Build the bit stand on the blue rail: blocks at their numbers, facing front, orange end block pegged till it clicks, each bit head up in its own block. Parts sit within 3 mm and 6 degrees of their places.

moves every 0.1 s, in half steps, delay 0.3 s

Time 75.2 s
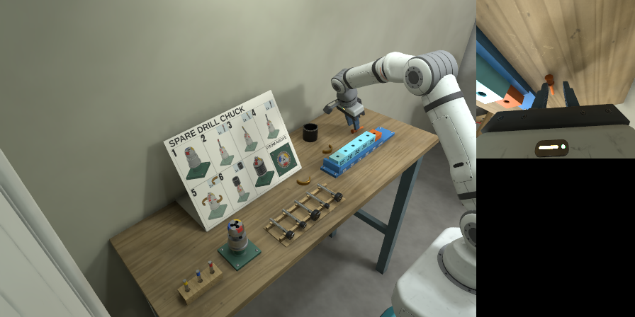C538 R603694532542589519459500591029e611599445

R500506500509502483500
R501508499
hold
hold
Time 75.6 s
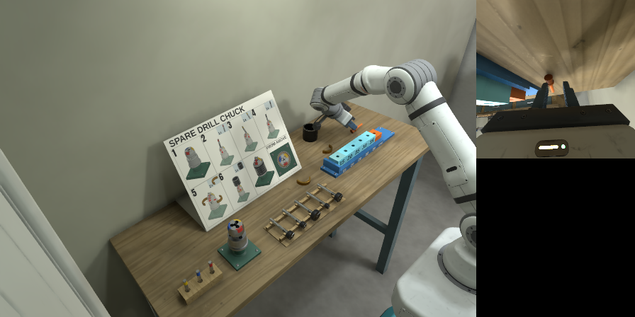C538 R601693532564571530458500591029e603603445

hold
hold
hold
R503502494499498501500
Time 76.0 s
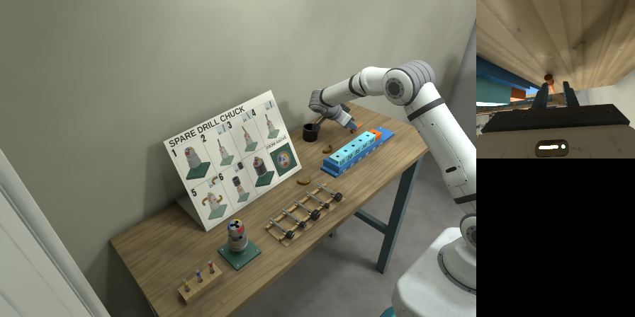C538 R601693532564570530458499591029e602604445

R505498490497494500500
R506500486497490500500
R505504485499490501500
R503514489500492500500
R502520496
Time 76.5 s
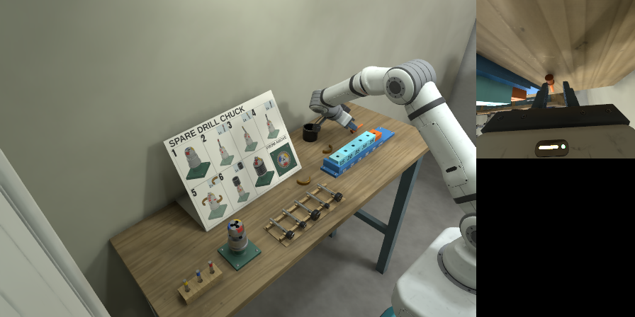C538 R601693531564570531456500590029e603601443

R500522500
R501516499
R504514499499502501471
hold
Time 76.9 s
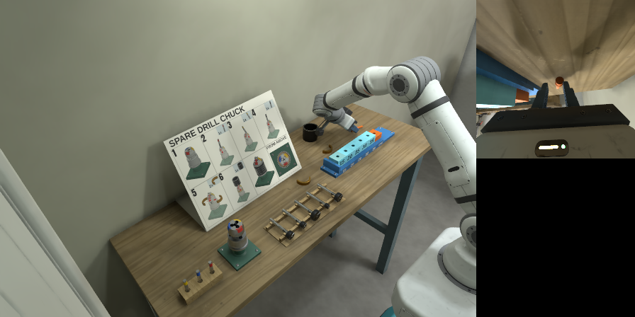C538 R602695529562570535451500587029e603600442

hold
hold
hold
hold
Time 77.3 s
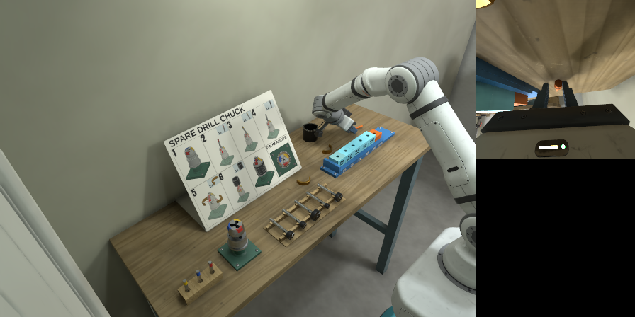C538 R601696530561570536451498587017e603601443

hold
hold
R508506503
R507502502497502500534
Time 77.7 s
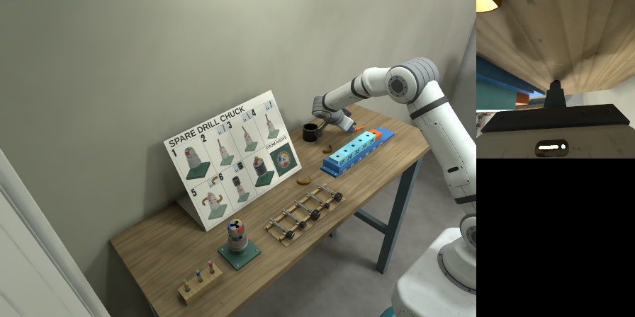C538 R601696529562570535452499587000e603601443

R504494502499508499500
R497488500500512500500
R489488500500514500500
R490492498499512501500
R493498498499508501500
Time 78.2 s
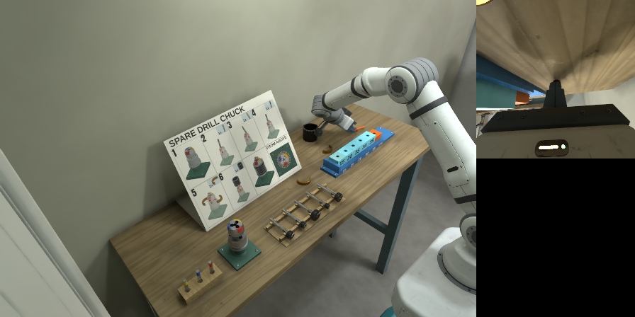C538 R601695529563570532454500589004e603601443

R499498499500504500500
R500498500
hold
hold
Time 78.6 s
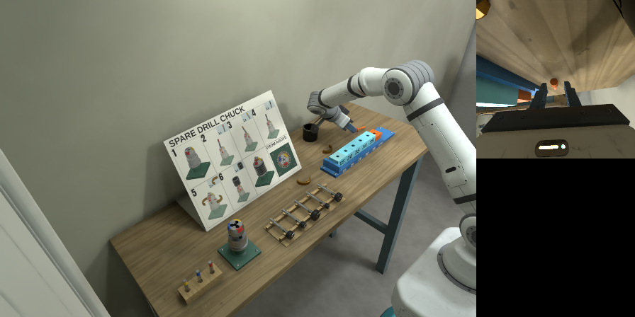C538 R600694529565571528461500592034e601603444

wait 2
R503502500
R506504500
R511508500
R515510502
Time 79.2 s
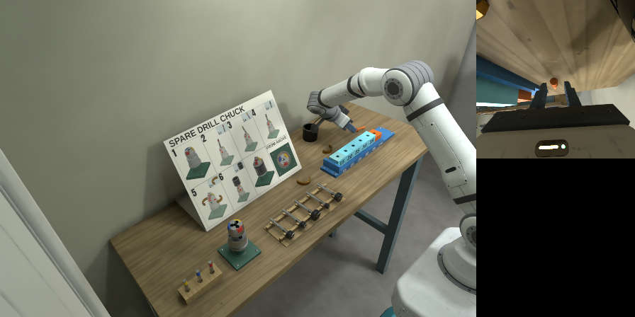C538 R600694529565571528461500592034e601603444

R517514504
R517514504
R513512505
R508506503
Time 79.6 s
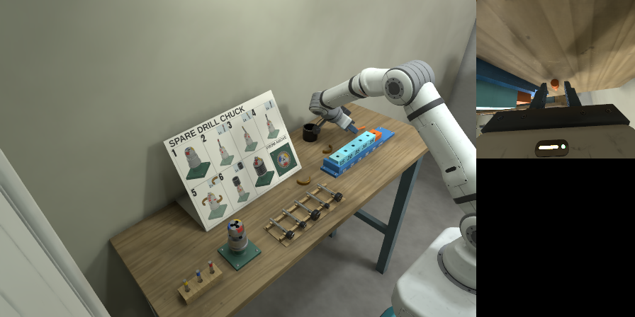C538 R602695529565571528461500592034e602603445

R504504502
hold
hold
R500500500500500500466
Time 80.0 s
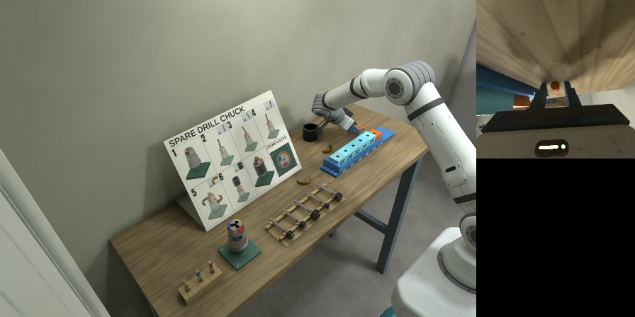C538 R604698530565571528461500592034e603604446

hold
hold
hold
hold
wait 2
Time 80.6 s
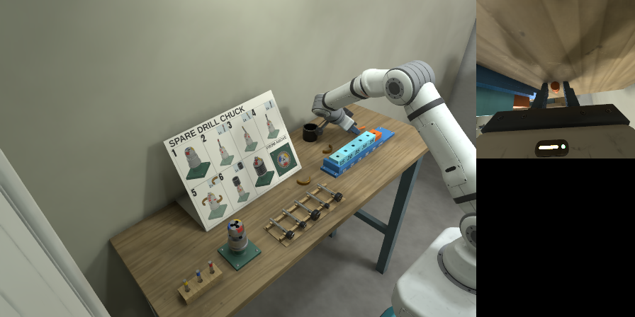C538 R604698530565571528461500592021e603604446

hold
R501484499500500503500
R503468497498500507500
R507446490492498521500
R512434484484496536500
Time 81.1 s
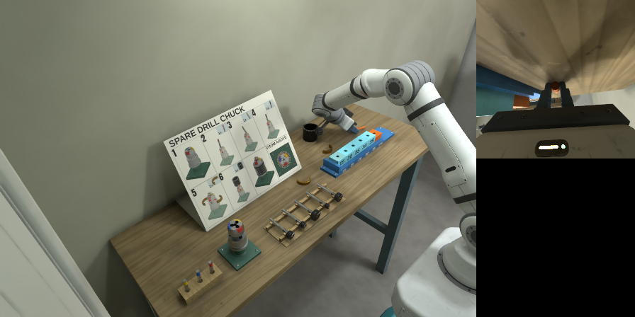C538 R604697530565571527461500592016e603604446

R519434477475496556500
R524446470467496568500
R523456468464494574500
R521460467464494574500
